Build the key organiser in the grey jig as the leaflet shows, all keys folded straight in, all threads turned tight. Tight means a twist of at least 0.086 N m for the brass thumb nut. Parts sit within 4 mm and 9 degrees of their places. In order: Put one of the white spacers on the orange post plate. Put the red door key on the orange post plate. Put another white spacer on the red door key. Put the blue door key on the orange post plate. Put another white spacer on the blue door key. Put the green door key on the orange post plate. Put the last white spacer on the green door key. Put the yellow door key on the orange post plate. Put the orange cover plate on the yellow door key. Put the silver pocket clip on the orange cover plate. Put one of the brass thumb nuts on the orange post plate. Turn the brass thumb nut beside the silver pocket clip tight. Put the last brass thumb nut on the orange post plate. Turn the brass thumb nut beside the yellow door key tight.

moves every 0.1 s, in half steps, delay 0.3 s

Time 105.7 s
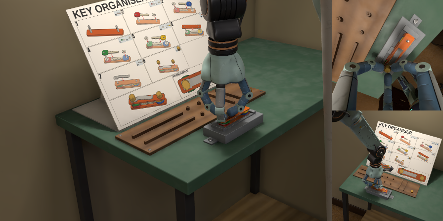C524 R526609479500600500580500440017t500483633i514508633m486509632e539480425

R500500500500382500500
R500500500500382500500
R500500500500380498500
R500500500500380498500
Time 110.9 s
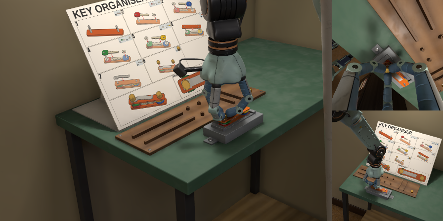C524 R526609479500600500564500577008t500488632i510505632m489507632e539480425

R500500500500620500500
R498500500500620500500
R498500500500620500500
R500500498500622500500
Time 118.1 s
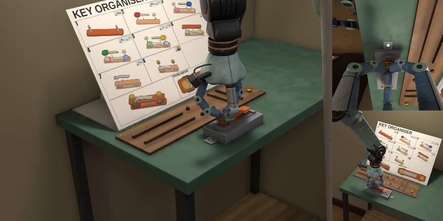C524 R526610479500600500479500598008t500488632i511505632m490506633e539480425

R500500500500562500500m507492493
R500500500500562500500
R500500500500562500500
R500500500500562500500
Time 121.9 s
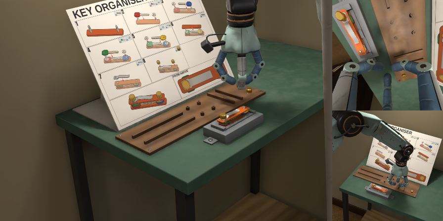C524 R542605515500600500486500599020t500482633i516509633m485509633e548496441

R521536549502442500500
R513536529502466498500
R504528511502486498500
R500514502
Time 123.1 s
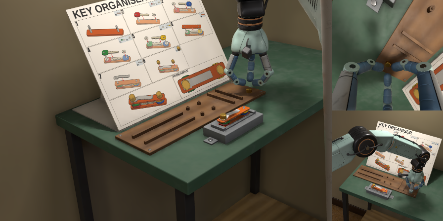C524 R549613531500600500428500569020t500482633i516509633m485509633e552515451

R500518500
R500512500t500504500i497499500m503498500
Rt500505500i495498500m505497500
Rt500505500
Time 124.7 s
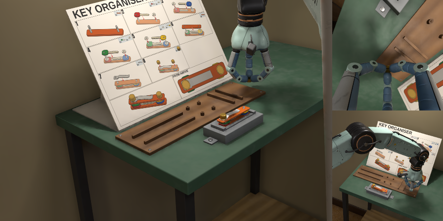C524 R548607527500600501414500550009t500488632i512506632m489506632e552507448

R486500438498402498500
R486500438498404500500
R484500438500402500500
R484500438500402500500
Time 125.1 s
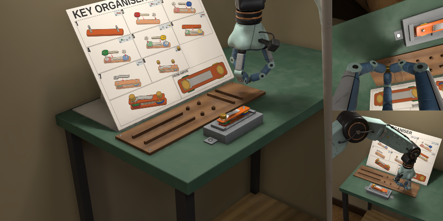C524 R545605516500600500400500494009t500488632i512506632m489506632e550498443

R485500440498408498500
R487500444498412498500
R489502453500424500500
R491506464500440500500
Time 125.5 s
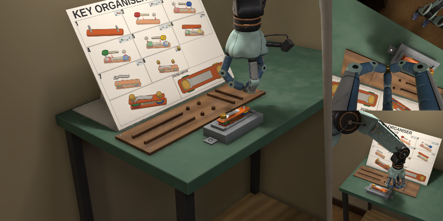C524 R542605502500600500429500429009t500488632i512506632m489506632e548489435

R495508476498460500500
R497510485498476500500
hold
R498502498500498500500
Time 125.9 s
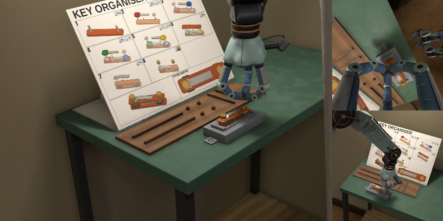C524 R540606493500600501474501404009t500488632i512506632m489506632e546483430

R500500500
hold
hold
R500504502
R500506502
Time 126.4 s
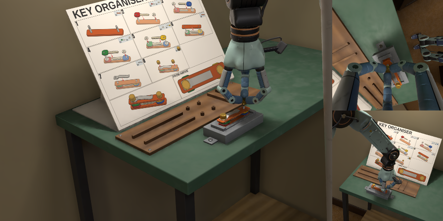C524 R539607492500600500480500402009t500488632i512506632m489506632e546483430

R500508502
R500510500
R500510500
R500508500
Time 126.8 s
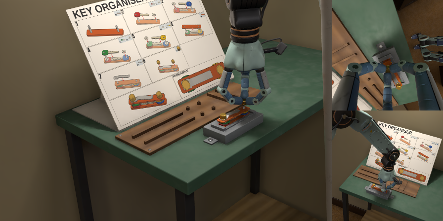C524 R539608492500600500480500402009t500488632i512506632m489506632e546484431

R500506500
hold
R500500500
hold
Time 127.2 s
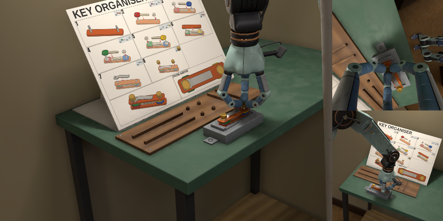C524 R539610492500600500480500402009t500488632i512506632m489506632e546485431

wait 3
Rt500502499i494498496
hold
R502500500500534500500
R502500500500582500500
R500502500500610500500
R500502500500620502500
R500500500500618502500
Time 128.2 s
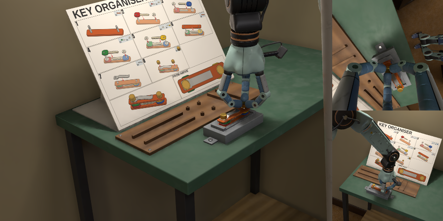C524 R539610492500600500463500407009t500488632i511507632m489506632e546485431

R502500500500618502500
R500502498500618500500
R500502498500620500500
R500502498500620502500
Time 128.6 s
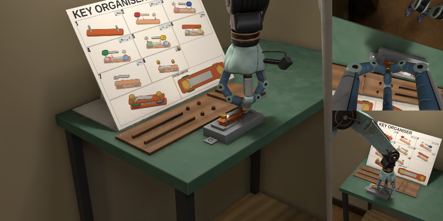C524 R539610492500600500405500469009t500487632i511506632m489506632e546485431

R500500500500620502500
R500500500500618502500i495498497m505497496
R498502500500618502500
R500502498500620500500
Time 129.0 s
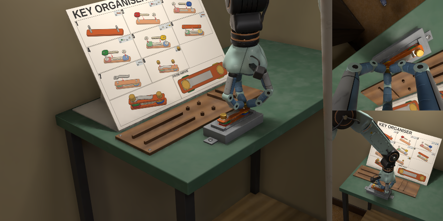C524 R540610492500600500411500545009t500487632i511507631m489506632e546484431

R500502500500620500500
R498500500500620502500
R498500500500620502500
R500502500500618500500
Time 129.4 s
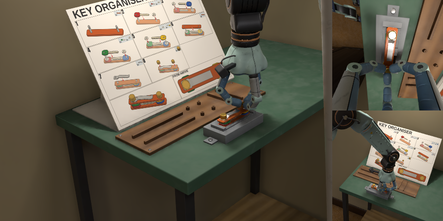C524 R540610491500600500489500599009t500487632i511507632m489506632e546485431

R500502500502616500500
R500500502502618502500
R500500502500620502500
R500502502500620502500
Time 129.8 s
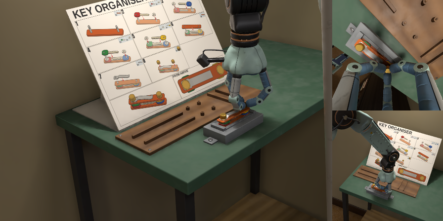C524 R539610491500600500570500572009t500487632i511506631m489506632e546485431

R500502502500618500500
R500500500500618500500
R500500500500620500500
R500502500500618502500
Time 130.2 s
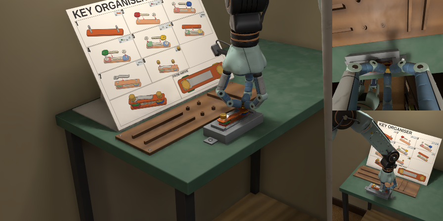C524 R539610492500600500600500491009t500487632i511506631m489506632e546485432

R500502502500618502500i496498498
R500502502500584500500t500501500i498499499m502499499
R500500500500536500500t500499500i501500500m499500500
R500500500500508500500t500497500i502501500m498501500
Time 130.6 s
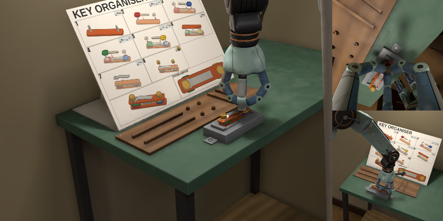C524 R539610492500600500556500417009t500487632i511506631m489506632e546485432

Rt500497500i502502500m498501500
hold
hold
Rt500499500m499501500
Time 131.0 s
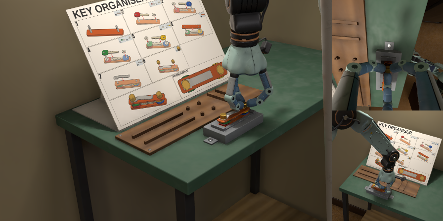C524 R539610492500600500532500405012t500486632i513507632m488507632e546485432

hold
Rm499501500
Ri501500501
R500500500500498500500
R500500500500464500500m499500501
R500500498500416498500
R500498498500388498500
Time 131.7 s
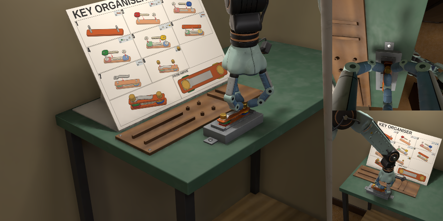C524 R539610492500600500532500405017t500483632i514508632m486508632e546485432

R500498500500382500500
R502500500500380500500
R502500500500380498500
R500500500500382498500
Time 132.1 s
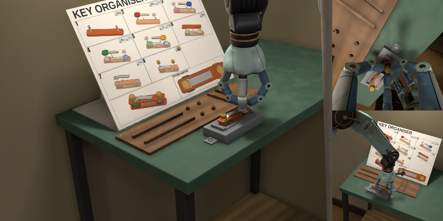C524 R539610492500600500582500442018t500483632i515508633m485508633e546485431

R498500500500380500500
R500500500500380500500
R500498500500380498500
R500498500500380498500
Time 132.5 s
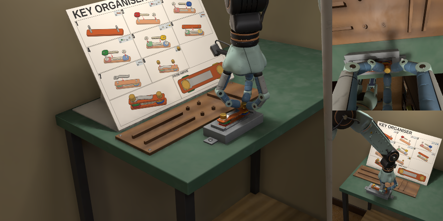C524 R539610492500600500593500537018t500483632i515508633m485508633e546484431

R500500500498378498500
R500500500498380498500
R500500500500382500500
R500500500500380500500
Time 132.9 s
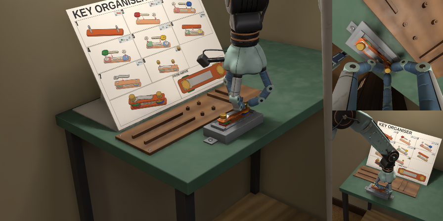C524 R539610492500600500528500596018t500483632i515508633m485508633e546484431

R500500500500378498500
R500500500500380498500
R500500500500380498500
R500500500498380498500
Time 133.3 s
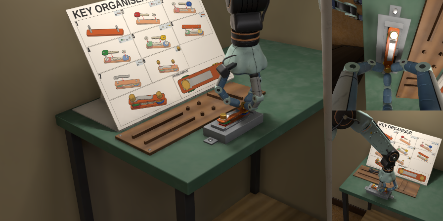C524 R539610492500600500443500582018t500483632i515508633m485508633e546484431

R500498500498378498500
R500498500500382500500
R500500500500382500500
R500500500500380498500
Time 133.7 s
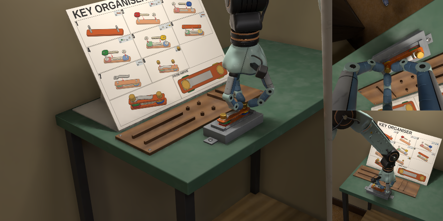C524 R539610492500600500400500506018t500483632i515508633m485508633e546484431

R500500500500380498500
R500500500500380498500
R500500500500382500500t500502501i498499500m503499500
R500500500500414500500t500505501i495498500m505498500
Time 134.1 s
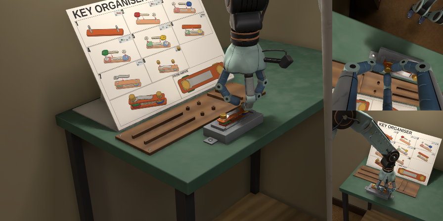C524 R539609492500600500425500434018t500483632i515508633m485508633e546484431

R500500500500464500500t500505500
Rt500505500i495497500m505497500
R500500500500500500500t500501499i499499499m502499499
Rt500503498i496498497m504498497
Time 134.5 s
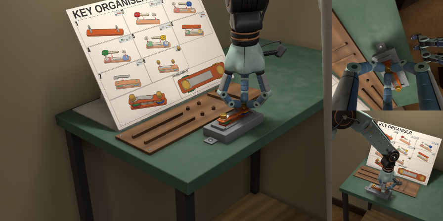C524 R539609492500600500486500401011t500487633i512507633m488507633e546484431

R500502500t500505496i494496494m507496494
Rt500506496i493496495m508495494
Rt500505496
Rm507496495
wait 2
R500500500500550500500
R500500500500600500500
R500500500500618500500
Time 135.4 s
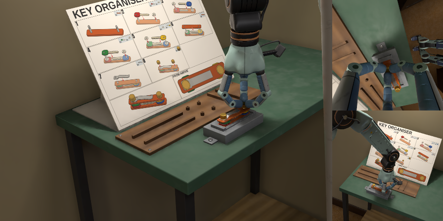C524 R539610492500600500486500401008t500488632i511506632m489506632e546484431

R500500500500618502500
R500500500502620502500
R500500500500618500500
R500502500500620500500
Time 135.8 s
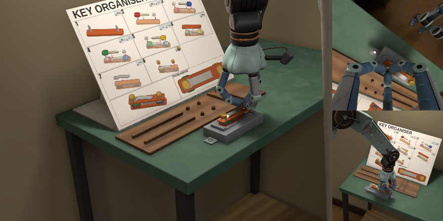C524 R539610492500600500426500433008t500488632i511506632m490506632e546484431

R500502500500620502500
R500500500500620502500
R500500500500622502500
R500502500500618500500
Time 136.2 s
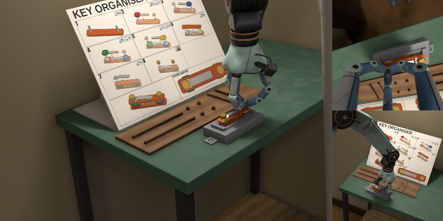C524 R539610492500600500401500515008t500488632i511506632m490506632e546484431

R500502500500618500500
R500500500500620502500
R500500500502618502500
R500502500502620500500
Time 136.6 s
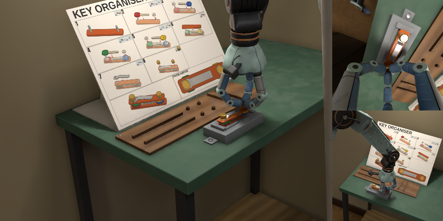C524 R539610492500600500461501592008t500488632i511506632m490506632e546485431

R500502500500620500500
R500502500500620502500
R500502502500620502500t500504498i492496495m506495496
R500500502500618502500
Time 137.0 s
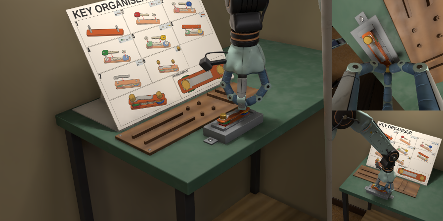C524 R539610492500600500547500588008t500488632i511506632m490506632e546484431

R500502500500618500500
R500502500500620500500
R500502500502620502500
R500502500502620502500
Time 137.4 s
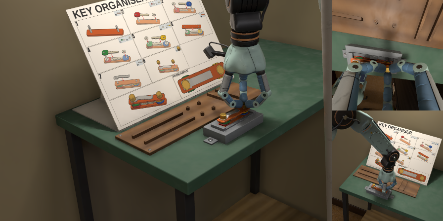C524 R539610492500600500598500518008t500488632i511506632m490506632e546485431

R500502500500618500500
R500502500498620500500
R500502500500610502500t500504498i495498497m505497497
R500502500500572500500t500501499i498499499m502499499
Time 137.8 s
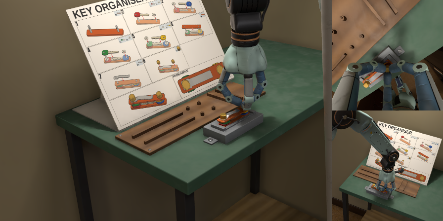C524 R539610492500600500576500434008t500487633i511506632m489506632e546484431

R502502500500526500500t500499500i501500500m499500500
Rt500497500i503502500m497502500
Rt500496500i503502500m497502500
hold
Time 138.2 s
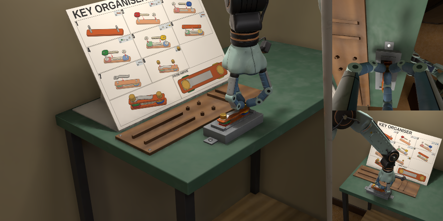C524 R539610492500600500531500405010t500487633i511506632m489506633e546485431

hold
hold
Rm499500500
hold
hold
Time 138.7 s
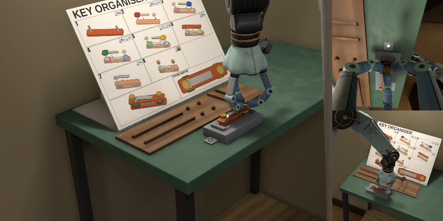C524 R539610492500600500532500405017t500483633i514508633m485508633e546485431

R498498500500450500500
R498498500500400498500
R500500500500382498500
R500500500500382500500
R500500500500382500500
R502500500500380498500
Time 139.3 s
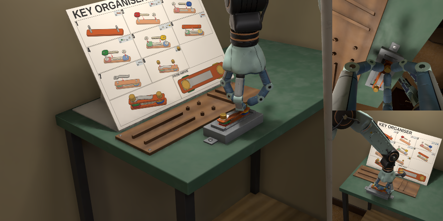C524 R539610492500600500579500439018t500483633i514508633m485508633e546484431

R500500500500380498500
R500500500500380498500
R500500500500380500500
R500500500498380500500
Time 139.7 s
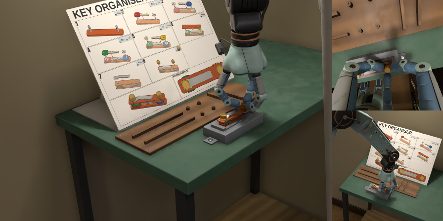C524 R539610492500600500599500512018t500483633i514508633m485508633e546484431

R500500500498380498500
R500500500500380498500
R500500500500380500500
R500500500500380500500
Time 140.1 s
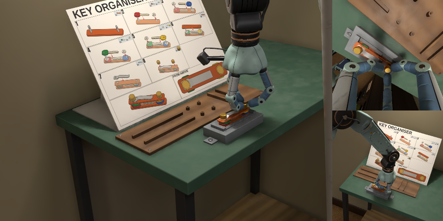C524 R539610492500600500543500590018t500483633i514508633m485508633e546485431

R500500500500380498500
R500500500500380498500
R500500500500380498500
R500500500500382498500
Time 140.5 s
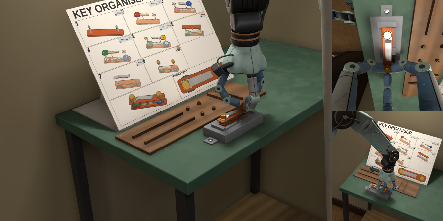C524 R539610492500600500467500594018t500483633i514508633m485508633e546484431

R500500500500382498500
R500500500498380500500
R500500500498380500500
R500500500500380498500
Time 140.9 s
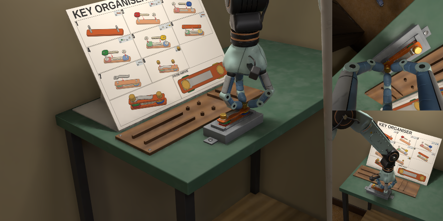C524 R539610492500600500403500522018t500483633i514508633m485508633e546484431

R500500500502382498500
R500500500500382498500
R500500500500380498500
R500502500500388500500t500505500i496498500m505498500
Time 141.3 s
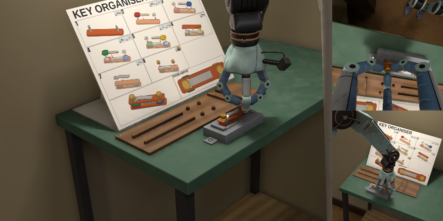C524 R539610492500600500421500438018t500483633i514508633m485508633e546484431

R500502500500430500500
R500500500t500505500i496498500m505498500
R500500500500496500500t500500499i499500499m501499499
R500500500t500502498i497498497m503498497
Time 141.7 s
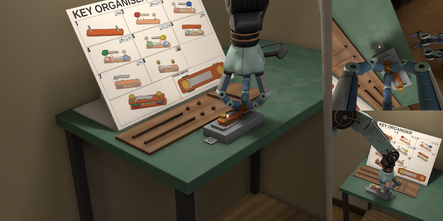C524 R539610492500600500481500402013t500485633i513507633m487507633e546484431

Rt500504497i494496495m506496495
Rt500505497i493496495m508496495
Rm507496495
hold
hold
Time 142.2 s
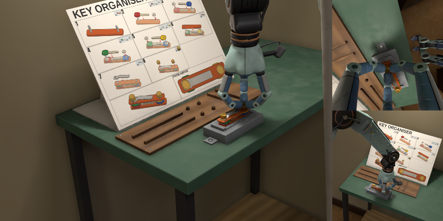C524 R539610492500600500486500401010t500487632i511506632m489506632e546485431

R500500500500550500500
R500500500500600500500
R500500500500618502500
R500500500500618502500
R502500500500620502500
